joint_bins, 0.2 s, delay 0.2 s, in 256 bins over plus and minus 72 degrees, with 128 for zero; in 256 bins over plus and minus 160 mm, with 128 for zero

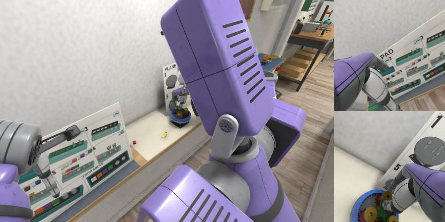R joints 119 81 -95 121 58 -66 59, 488 -343 980, -1 1 -100, 98 -22 -1, 9, tips 14 29 124, 15 63 126, 6 44 64, -10 42 56. L joints 38 102 21 129 96 -80 43, 391 308 1173, 0 0 -100, -100 0 0, 96, tips 15 12 123, 21 -106 124, 4 -106 125, -13 -107 122. Torso joints 426. Base. Camera 33 302 1544, 50 -62 -61, -76 -65 3

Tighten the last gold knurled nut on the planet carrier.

123 113 132 118 135 100 168 0 128 128 128 128 128 128 128 128 128 128 128 128 128 128 128 128 128 128 128 255 128 128 128 128 128 128 128 128 128 128 128 128 128 128 128 128
